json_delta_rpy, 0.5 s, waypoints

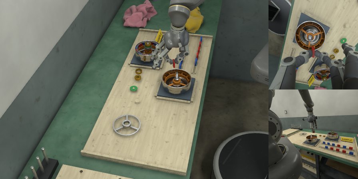R 480 274 172, 9 -2 -100, 71 70 5, 2, tips 0 -13 175, 30 97 175, 0 12 178, -30 96 176. Camera -224 1376 1174, 49 -56 -67, -78 -62 -6

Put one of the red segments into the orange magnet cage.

{"arm": {"position": {"x": 9.5, "y": 61.4, "z": -43.4}, "rotation": {"roll": -1.1, "pitch": -1.1, "yaw": 8.0}, "grip": 0.00, "thumb": {"thumb_x": 0.0, "thumb_y": 22.5, "thumb_z": -11.6}, "index": {"index_x": 0.0, "index_y": -2.7, "index_z": 1.0}, "middle": {"middle_x": 0.0, "middle_y": -35.9, "middle_z": -20.8}, "ring": {"ring_x": 0.0, "ring_y": -0.5, "ring_z": 0.2}}}
